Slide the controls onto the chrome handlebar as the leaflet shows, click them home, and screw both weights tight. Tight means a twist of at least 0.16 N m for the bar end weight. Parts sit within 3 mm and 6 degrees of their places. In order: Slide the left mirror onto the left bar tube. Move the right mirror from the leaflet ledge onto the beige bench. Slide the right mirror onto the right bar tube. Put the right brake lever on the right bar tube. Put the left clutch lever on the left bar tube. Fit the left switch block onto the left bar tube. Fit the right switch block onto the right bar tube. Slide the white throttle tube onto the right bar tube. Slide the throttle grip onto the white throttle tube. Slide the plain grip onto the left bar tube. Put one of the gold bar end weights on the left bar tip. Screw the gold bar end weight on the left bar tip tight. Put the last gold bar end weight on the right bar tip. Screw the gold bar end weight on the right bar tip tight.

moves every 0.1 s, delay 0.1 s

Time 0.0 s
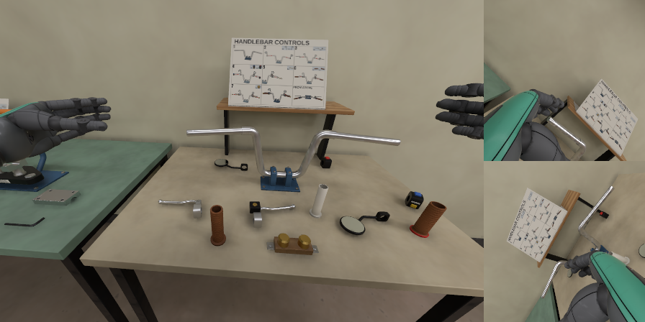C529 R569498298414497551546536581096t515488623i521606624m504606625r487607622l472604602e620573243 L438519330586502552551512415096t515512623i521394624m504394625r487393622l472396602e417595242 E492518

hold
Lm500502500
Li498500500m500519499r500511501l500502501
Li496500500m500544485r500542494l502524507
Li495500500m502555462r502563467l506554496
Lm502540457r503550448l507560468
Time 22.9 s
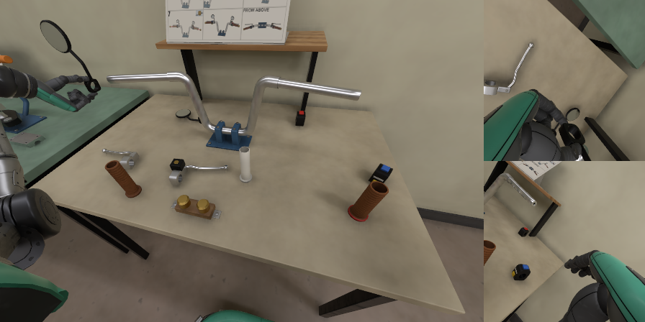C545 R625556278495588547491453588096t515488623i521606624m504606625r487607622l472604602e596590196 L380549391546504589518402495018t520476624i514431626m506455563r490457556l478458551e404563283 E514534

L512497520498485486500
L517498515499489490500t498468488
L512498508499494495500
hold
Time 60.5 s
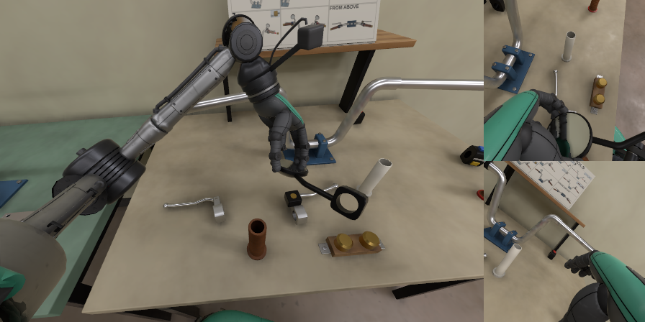C545 R625556278495588547491453588096t515488623i521606624m504606625r487607622l472604602e596590196 L524561310498574432429451449069t516494624i524411626m506411625r490457556l478458551e439555304 E514534

L500500500 B502495499
B504485497
B508473495
B511462493
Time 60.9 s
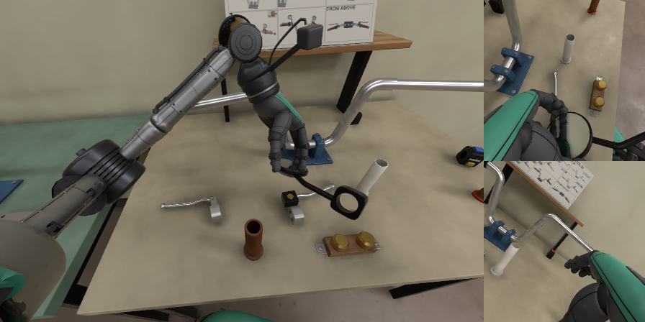C545 R625556278496588547491453588096t515488623i521606624m504606625r487607622l472604602e596590196 L525561310499574432429452449069t516494624i524411626m506411625r490457556l478458551e438555304 E514534

B513452491
B515445489
B517439488
Lt501466495 B518435488
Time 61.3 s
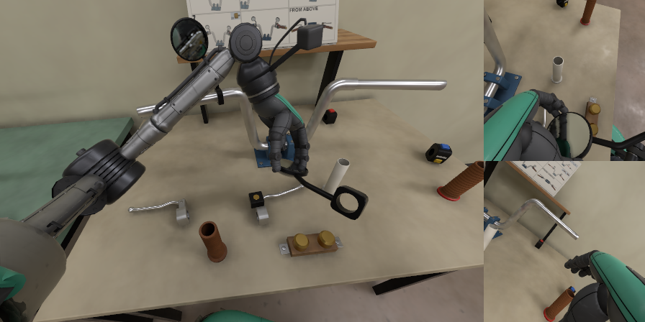C545 R625556278495588547491453588096t515488623i521606624m504606625r487607622l472604602e593590196 L524561310499574432429452449069t516494624i524411626m506411625r490457556l478458551e435555304 E514534

B518433487
B518433487
B518436488
B516441489
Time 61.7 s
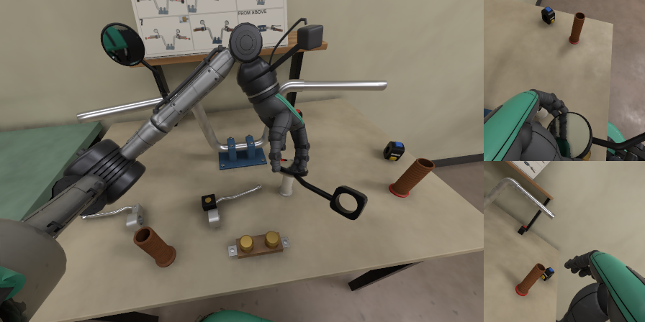C545 R625556278495588547492453588096t515488623i521606624m504606625r487607622l472604602e592590196 L524561310498574432429451449069t515494624i524411626m506411625r490457556l478458551e434555304 E514534

B514448490
B512456491
B510466493
B507477496
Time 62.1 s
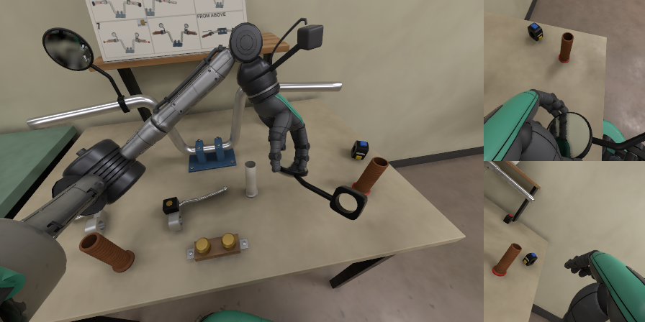C545 R625557278495588547492453588096t515488623i521606624m504606625r487607622l472604602e595590196 L524561310498574432429451449069t515494624i524411626m506411625r490457556l478458551e438555304 E514534

B503488498
hold
hold
hold
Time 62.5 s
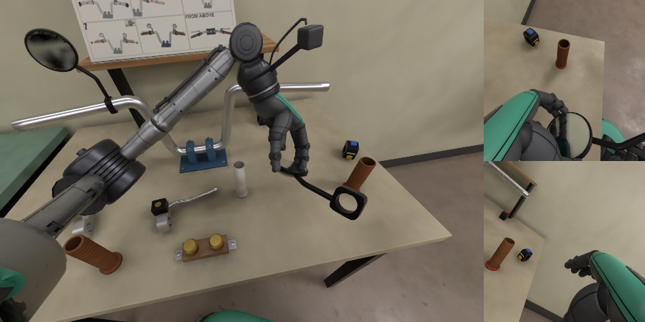C545 R625556278495588547491453588096t515488623i521606624m504606625r487607622l472604602e596590196 L524561310499574432429452449069t515494624i524411626m506411625r490457556l478458551e439555304 E514534

hold
hold
hold
hold
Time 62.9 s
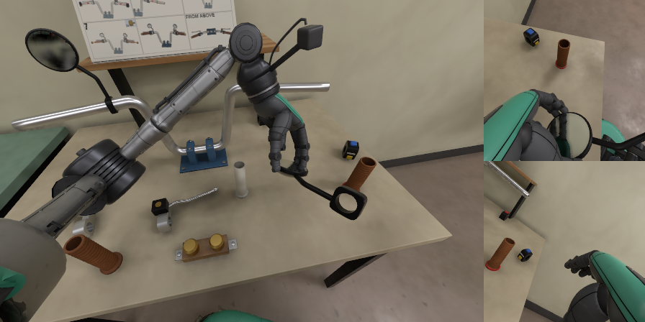C545 R625556278495588547492453588096t515488623i521606624m504606625r487607622l472604602e596590196 L524561310498574432429451449069t515494624i524411626m506411625r490457556l478458551e438555304 E514534

L507501498500505500500
L516503497501511500500
L522507496501518500500
L522510496502521499500e526491504
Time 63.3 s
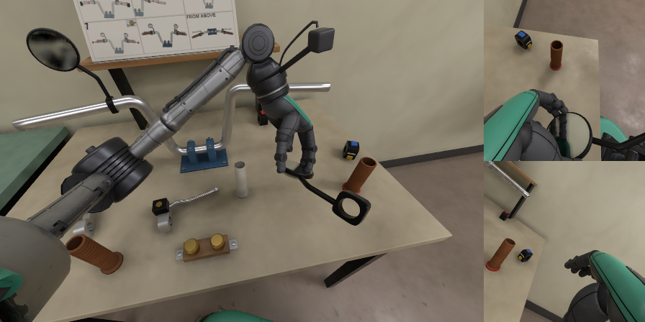C545 R625556278495588547491453588096t515488623i521606624m504606625r487607622l472604602e596590196 L528562310492574433424452456069t515494624i524411626m506411625r490457556l478458551e442555305 E514534

L519513495503523497500e520489504
L515514496504524496500e518493502
L511516496504524494500e517500500
L509516497504524493500
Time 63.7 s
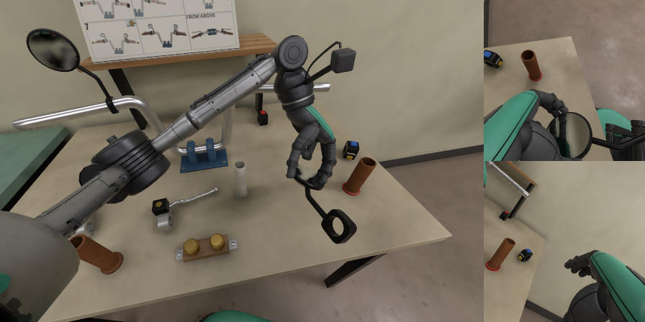C545 R625556278495588547492453588096t515488623i521606624m504606625r487607622l472604602e596590196 L535568308473577443412456482069t515494624i524411626m506411625r490457556l478458551e452552306 E514534

L507515498503524492500e511501499
L505514498503524492500e507496501
L504513499503523491500e504494502
L504512500503523490500e502493501
